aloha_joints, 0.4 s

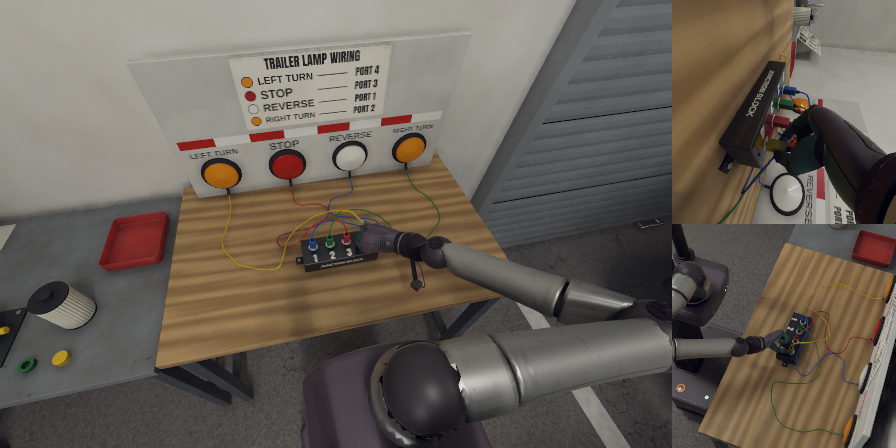R joints 92 86 66 125 -22 8 -145, 486 -49 75, 82 2 -57, 4 99 10, 3, tips 15 34 123, 15 60 126, 6 45 63, -10 43 56, -22 42 51. Torso joints 681. Base. Camera 13 136 760, 61 -13 -79, -21 -98 0
[1.598, 1.493, 1.161, 2.173, -0.376, 0.134, -2.523, 0.03, 0.015, 0.034, 0.123, 0.015, 0.060, 0.126, 0.006, 0.045, 0.063, -0.010, 0.043, 0.056, -0.022, 0.042, 0.051, 0.681, 0.000, 0.000, 0.000]

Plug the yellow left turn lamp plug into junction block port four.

[1.608, 1.546, 1.149, 2.148, -0.386, 0.160, -2.538, 0.00, 0.023, 0.069, 0.106, 0.024, 0.023, 0.105, 0.006, 0.045, 0.063, -0.010, 0.043, 0.055, -0.022, 0.042, 0.050, 0.680, 0.000, 0.000, 0.000]
